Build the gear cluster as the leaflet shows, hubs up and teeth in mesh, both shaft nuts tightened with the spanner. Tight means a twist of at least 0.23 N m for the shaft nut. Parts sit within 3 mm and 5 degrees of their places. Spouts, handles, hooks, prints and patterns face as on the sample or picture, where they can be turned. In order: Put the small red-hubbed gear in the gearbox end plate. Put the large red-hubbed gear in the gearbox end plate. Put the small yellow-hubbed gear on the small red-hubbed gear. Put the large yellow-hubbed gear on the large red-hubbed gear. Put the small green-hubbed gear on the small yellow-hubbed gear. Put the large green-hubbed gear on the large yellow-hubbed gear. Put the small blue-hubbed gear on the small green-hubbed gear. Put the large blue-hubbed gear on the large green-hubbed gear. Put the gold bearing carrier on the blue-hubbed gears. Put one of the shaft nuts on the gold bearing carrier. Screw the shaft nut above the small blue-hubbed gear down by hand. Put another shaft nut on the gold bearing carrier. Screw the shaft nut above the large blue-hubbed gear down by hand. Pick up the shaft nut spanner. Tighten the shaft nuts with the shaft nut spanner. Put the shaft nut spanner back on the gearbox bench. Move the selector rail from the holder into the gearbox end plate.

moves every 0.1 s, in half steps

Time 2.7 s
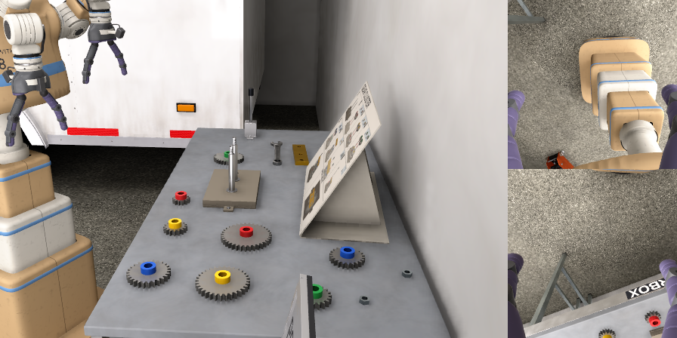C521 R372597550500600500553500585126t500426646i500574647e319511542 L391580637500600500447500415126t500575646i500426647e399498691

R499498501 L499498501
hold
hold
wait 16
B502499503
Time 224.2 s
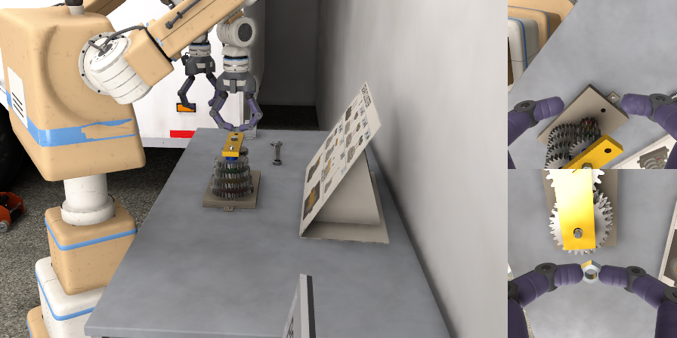C521 R488598558500600500599500488012t500484630i500513630e496507507 L462598613500600499576500565048t500533630i500468630e418508642

R481506529500446500500
R486512520501462501500
R492516512501478501500
R494512503
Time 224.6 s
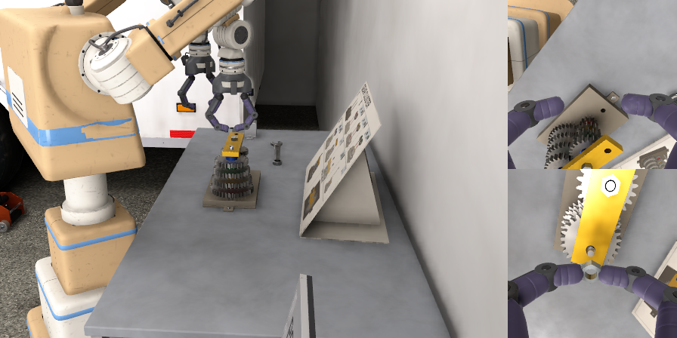C521 R485600562500600500599500517012t500484630i500513630e495508512 L462598614500600499576500565048t500533630i500468631e418508642

hold
hold
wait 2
R499498499
R498498496
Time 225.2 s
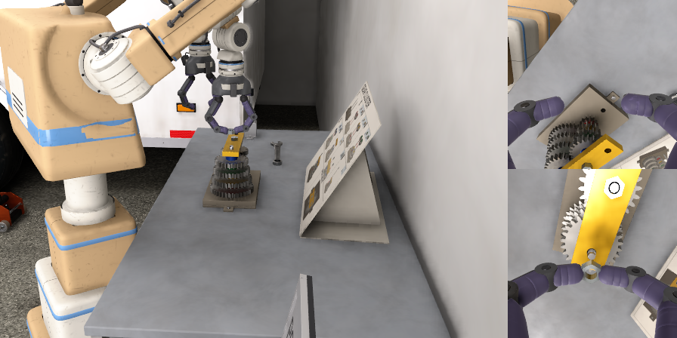C521 R485601562500600500598500518012t500484630i500513630e495508513 L462598613500600499576501565048t500533630i500468631e418508642

hold
R500498497
R499498499
hold
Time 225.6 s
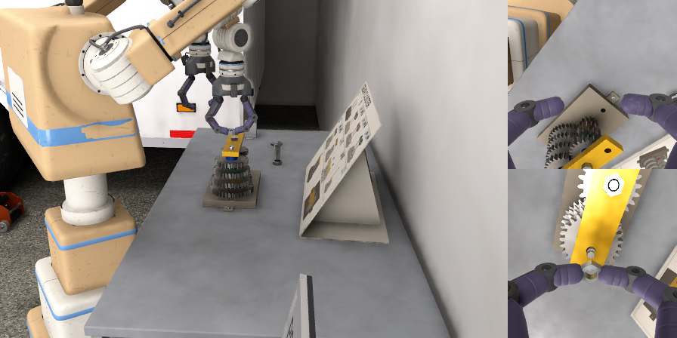C521 R485601562500600500598500518012t500484630i500513630e495508512 L462598613500600499576501565048t500533630i500468631e418508642

R497498500499498499500
R499504499499490499500
R498510496500480500500
R500516494500470500500
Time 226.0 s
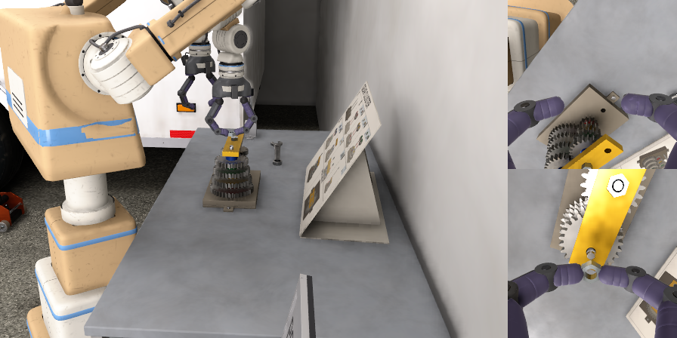C521 R485603562500600500597500525012t500484630i500513630e495509513 L462598614500600499576501565048t500533630i500468631e418508642

R500518494500464500500
R498520496500472500500
R499520499500484500500
R499518499
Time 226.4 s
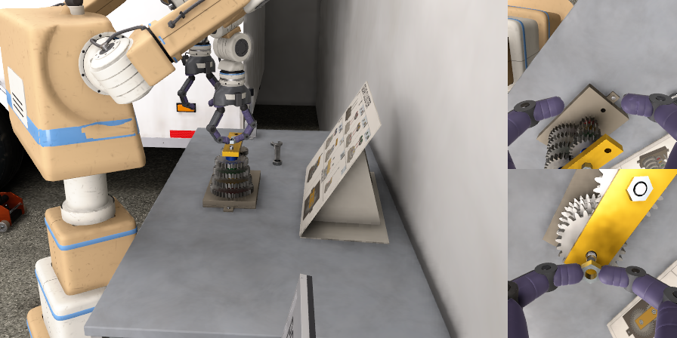C521 R486607561500600500590500543012t500484630i500513630e496511514 L462598613500600499576501565048t500533630i500468631e418508642

R499516499501498499500
hold
R496502499
hold
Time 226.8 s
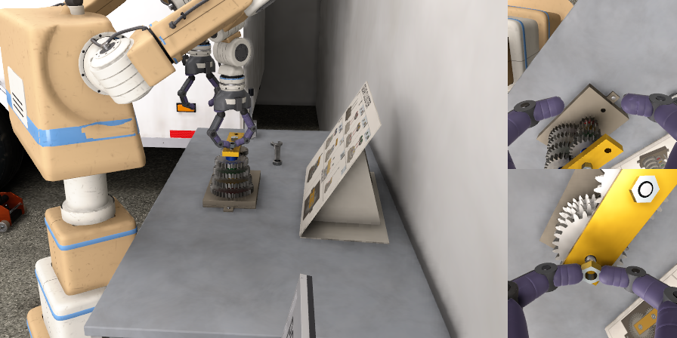C521 R486609561500600500590499544012t500484629i500513629e497512514 L462598613500600499576500565048t500533630i500468631e418508642

hold
R497500500500520500500
R497500500500544500500i500491496
R497500500500574500500
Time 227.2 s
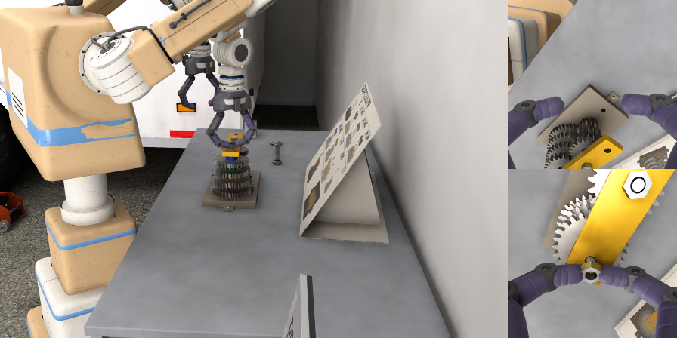C521 R486610561500600500595500531012t500484629i500513629e497513514 L462598613500600499576501565048t500533630i500468631e418508642

R497500500500598500500e506510500
R499500499500612500500
R497500500500614500500
R499500499500618500500
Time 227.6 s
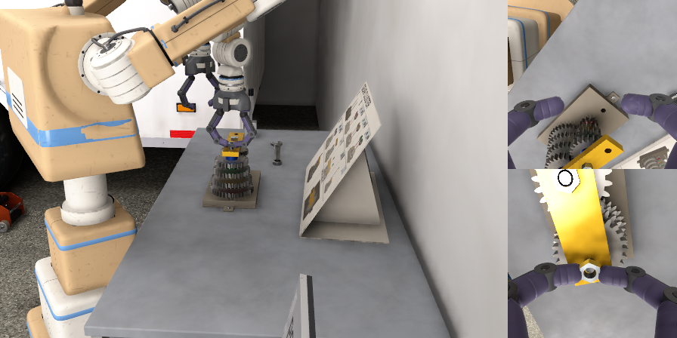C521 R485610561500600500590500457012t500484630i500512629e499515514 L462598613500600499576500565048t500533630i500468631e418508642

R500498500501616499500
R500498500501616499500
R500498500500614500500e504510504
R501498499500616500500t500507496i500492496
